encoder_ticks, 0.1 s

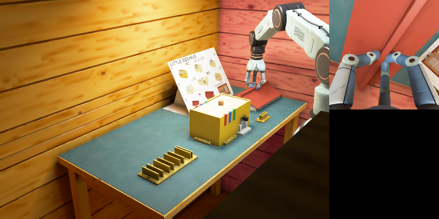R joints 60 68 50 5 59 -42, 331 -594 77, 0 -1 -100, 94 -33 0, 7, tips 0 -17 146, 7 6 143, -6 6 143. Torso joints 314. Base. Camera 71 1117 663, 38 -84 -39, -92 -40 -3
2728,2822,2618,2100,2720,1565,7,0,-17,146,7,6,143,-6,6,143,314,0,0,2048

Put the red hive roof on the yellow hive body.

2730,2797,2625,2099,2737,1565,0,0,5,133,-1,-10,135,0,-10,135,314,0,0,2048
